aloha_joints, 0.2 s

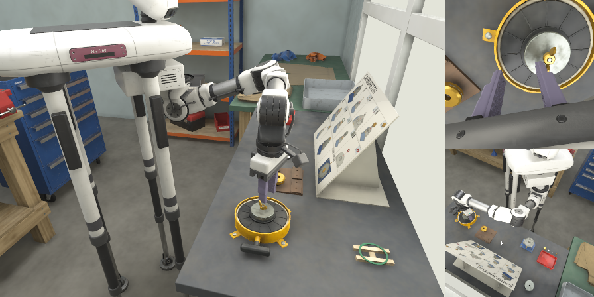R joints 38 111 89 90 69 90 -66, 280 -540 70, -1 -1 -100, -89 -46 1, 40. Torso joints 543. Base. Camera -82 -1014 526, 39 78 -48, 89 -46 -3
[0.670, 1.938, 1.552, 1.567, 1.199, 1.576, -1.151, 0.36, 0.543, 0.000, 0.000, 0.000]

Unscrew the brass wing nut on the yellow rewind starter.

[0.701, 1.942, 1.552, 1.573, 1.192, 1.576, -1.184, 0.36, 0.543, 0.000, 0.000, 0.000]
